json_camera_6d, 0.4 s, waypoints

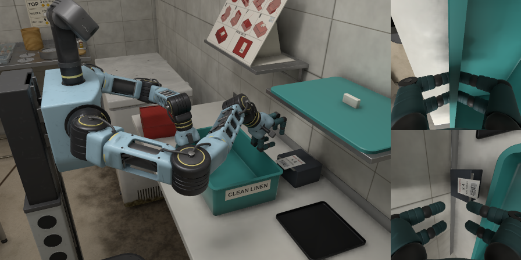R 276 27 1109, 69 43 59, -60 79 12, 30, tips 19 -23 109, 19 23 109, -19 23 109, -19 -23 109. L -8 116 1169, 21 92 34, 92 -31 25, 0, tips 18 7 108, 19 -7 108, -19 -8 109, -19 7 108. Base. Camera 1602, -1 -87 -48
{"right": {"position": [0.276, 0.027, 1.109], "rotation": [0.411, 0.438, -0.800, -0.601, 0.790, 0.123], "gripper": 0.030, "thumb": [0.019, -0.023, 0.109], "index": [0.019, 0.023, 0.109], "middle": [-0.019, 0.023, 0.109], "ring": [-0.019, -0.023, 0.109]}, "left": {"position": [-0.008, 0.116, 1.169], "rotation": [-0.336, -0.254, 0.907, 0.917, -0.306, 0.254], "gripper": 0.000, "thumb": [0.018, 0.007, 0.108], "index": [0.019, -0.007, 0.108], "middle": [-0.019, -0.008, 0.109], "ring": [-0.019, 0.007, 0.108]}, "base": [0.000, 0.000, 0.000]}

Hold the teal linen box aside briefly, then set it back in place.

{"right": {"position": [0.276, 0.027, 1.109], "rotation": [0.411, 0.437, -0.800, -0.601, 0.790, 0.123], "gripper": 0.030, "thumb": [0.019, -0.023, 0.109], "index": [0.019, 0.023, 0.109], "middle": [-0.019, 0.023, 0.109], "ring": [-0.019, -0.023, 0.109]}, "left": {"position": [-0.092, 0.131, 1.143], "rotation": [-0.338, -0.254, 0.906, 0.917, -0.307, 0.256], "gripper": 0.000, "thumb": [0.018, 0.003, 0.105], "index": [0.019, -0.002, 0.104], "middle": [-0.019, -0.002, 0.104], "ring": [-0.019, 0.002, 0.104]}, "base": [0.000, 0.000, 0.000]}
